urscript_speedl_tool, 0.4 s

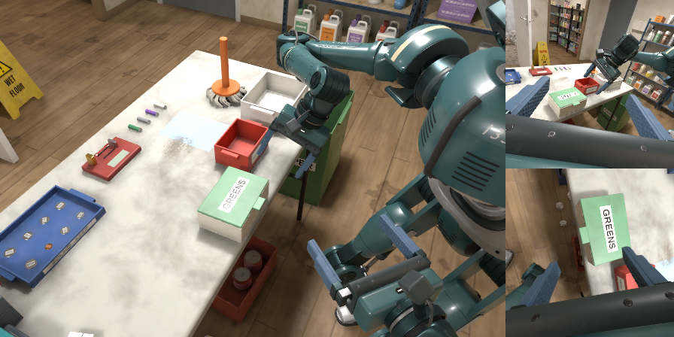R 67 608 617, -41 91 -8, -86 -35 38, 90. L 146 466 316, -37 7 92, 93 0 38, 110. Camera 1564, 0 72 70, 100 -1 0

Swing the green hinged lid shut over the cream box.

halt
